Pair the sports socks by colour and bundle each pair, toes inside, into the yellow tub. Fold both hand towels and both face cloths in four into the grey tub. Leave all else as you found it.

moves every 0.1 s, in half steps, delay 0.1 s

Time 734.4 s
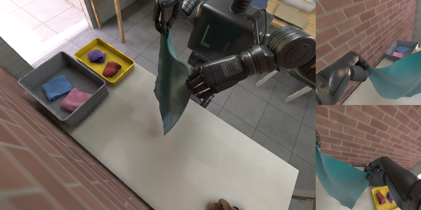C565 R513591364491593463412475459000t515550620i528554625m504556625r488550621l472552609e482560446 L532591311466592517588525541000t514452621i516442626m503448624r488451622l472449609e643579295

hold
hold
hold
R503500497 L500498497
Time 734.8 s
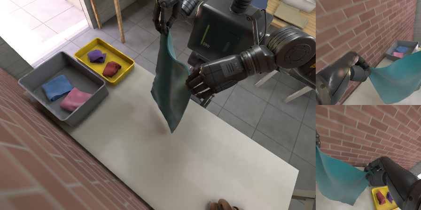C565 R513591364491593463412475459000t515550620i528554625m504556625r488550621l472552609e482560446 L532591311466592517588525541000t514452621i516442626m503448624r488451622l472449609e643579295

hold
hold
hold
hold
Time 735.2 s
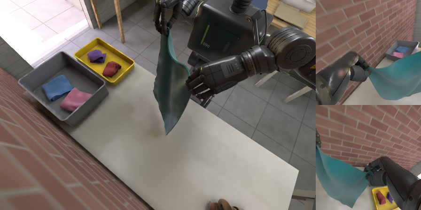C565 R514591364491593463412475459000t515550620i528554625m504556625r488550621l472552609e482559445 L532591311466592517588525541000t515452621i516442626m503448624r488451622l472449609e643580295

hold
hold
hold
hold
